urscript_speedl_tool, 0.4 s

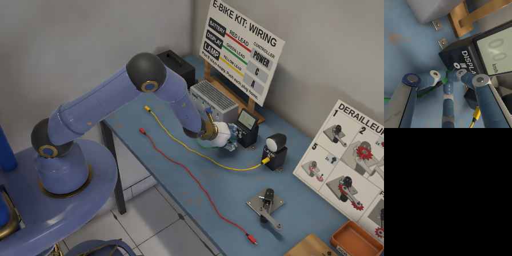R 158 991 1005, 57 67 47, 82 -38 -44, 7, tips 0 -13 146, 7 3 143, -12 7 146. Base. Camera 1882, 1 68 73, 100 -1 0

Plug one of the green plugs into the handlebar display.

speedl(in_tool([0.011, 0.008, 0.017, 0.00, 0.00, 0.00]), a=5)
rq_move(255)
set_thumb([0.000, 0.000, 0.000])
set_index([0.000, 0.000, 0.000])
set_middle([0.000, 0.000, 0.000])
set_base([0.000, 0.000, 0.000])
